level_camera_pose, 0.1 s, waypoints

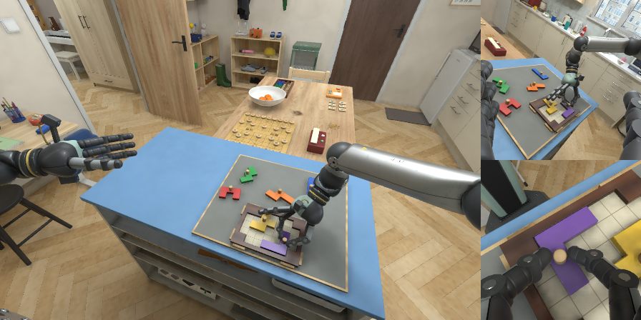R 137 585 320, -56 72 -42, -63 -4 78, 14, tips 0 -18 144, 23 103 128, 0 14 146, -23 103 128. L -271 297 370, 96 7 28, 29 -35 -89, 126, tips 0 76 145, 23 -74 147, 0 -74 147, -23 -74 147. Camera 1491, 0 65 76, 100 0 0
R534646330444572458437496578014t500500500i500500500m500500500r500500500 L432574342596507528529465411126t500500500i500500500m500500500r500500500

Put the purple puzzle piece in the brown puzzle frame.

R534646330444572458437496578019t500498500m500504500 L432574342596507528529466411126
